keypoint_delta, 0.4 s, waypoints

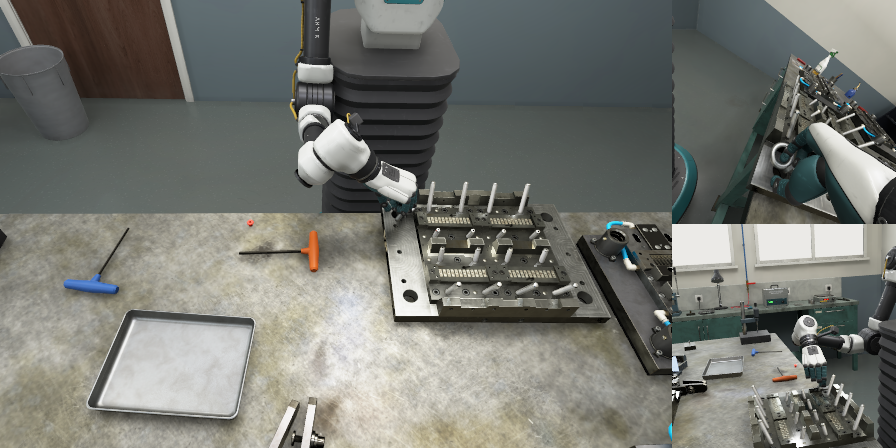R 162 644 623, 15 99 7, 98 -14 -11, 12, tips 15 28 124, 15 66 126, 7 44 74, -10 40 66, -22 39 59. Camera 686, 3 75 66, 100 -5 0

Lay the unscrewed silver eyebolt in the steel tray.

R499500482477501503486505503t500500500i501500500m500500500r500500500l500500499
